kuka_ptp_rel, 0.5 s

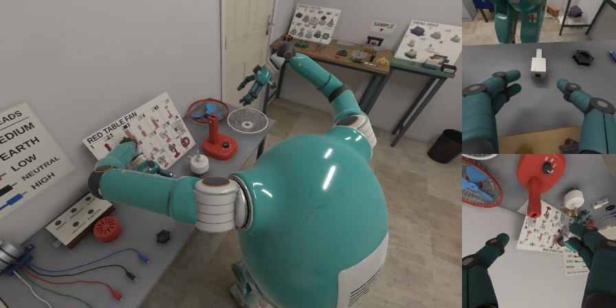R joints 73 66 -22 111 -84 78 81, 516 -132 312, 29 62 -73, -92 40 -3, 90, tips 0 -54 145, 12 53 147, -12 53 147. L joints 80 62 -79 67 -54 109 131, 386 302 60, -78 -28 -57, -34 94 1, 53, tips 0 36 145, 12 -35 146, -12 -35 147. Torso joints 433. Base. Camera -169 351 796, 59 -38 -71, -52 -86 2

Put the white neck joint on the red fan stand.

R: GRIP(90.0)
L: PTP_REL {A1 -4.49, A2 2.20, A3 -0.35, A4 9.86, A5 -0.56, A6 -7.58, A7 3.37}
L: GRIP(42.7)
L: SET_thumb({thumb_x 0.0, thumb_y -7.7, thumb_z -1.0})
L: SET_index({index_x 0.0, index_y 5.9, index_z -1.0})
L: SET_middle({middle_x 0.0, middle_y 6.8, middle_z -1.0})
